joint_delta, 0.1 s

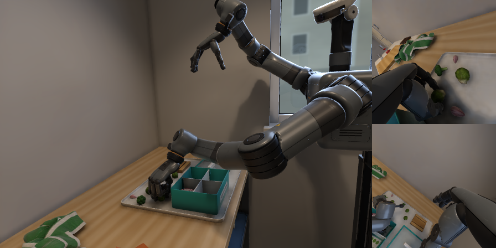R joints 115 42 -58 79 -99 102 -120, 504 51 477, 0 0 -100, 100 0 0, 96, tips 17 -13 122, 29 106 123, 6 107 125, -18 107 121. L joints 49 50 -62 93 32 -93 110, 640 266 23, 1 -1 -100, -53 -85 0, 14, tips 17 -24 123, 25 -66 125, 6 -44 74, -13 -40 66. Torso joints 669. Base. Camera 271 928 427, 35 -92 -19, -94 -35 -6

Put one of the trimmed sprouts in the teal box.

L501501501502501498499486t501490498i499509498m500500497r500500497 B500500500
